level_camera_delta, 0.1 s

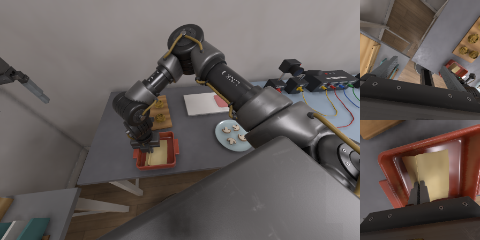R -140 538 241, 0 100 0, 100 0 9, 3. L -470 247 253, 0 100 0, 90 0 44, 110. Base. Head -26 52. Camera 570, 0 78 62, 100 0 0

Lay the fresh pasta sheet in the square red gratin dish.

R507511500500500500497 L500500500 B500500500
